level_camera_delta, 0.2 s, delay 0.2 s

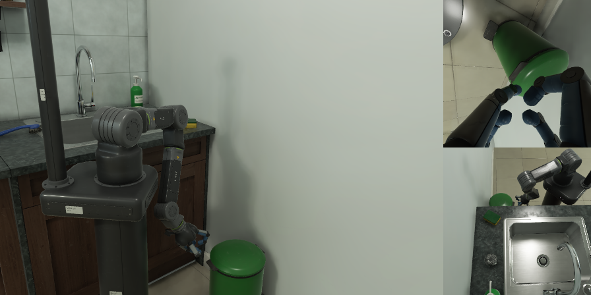R -51 882 1199, 51 84 19, 80 -54 25, 7, tips 0 0 147, 23 0 108, 0 23 108, -23 0 108. Camera 1320, 2 33 94, 100 -5 0

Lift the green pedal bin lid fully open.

R508542499499496498499t500500500i500500500m500501501r500500501
